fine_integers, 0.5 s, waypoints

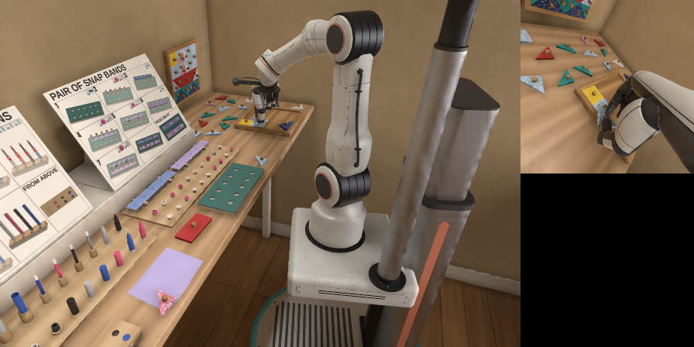R 340 -479 60, 2 -4 -100, 22 -97 4, 0, tips 24 51 155, 26 81 156, 9 62 99, -14 58 88, -30 57 79. Base. Camera 179 801 640, 10 -84 -54, -99 -12 0
34042,-47941,5976,30838,3472,194,0,2405,5116,15475,2569,8114,15646,880,6184,9885,-1399,5810,8793,-3048,5651,7947,0,0,0

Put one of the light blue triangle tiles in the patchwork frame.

37651,-55242,5932,30453,-5486,-152,0,2455,5291,15403,2540,7996,15587,879,6184,9788,-1411,5833,8781,-3014,5639,7922,0,0,0
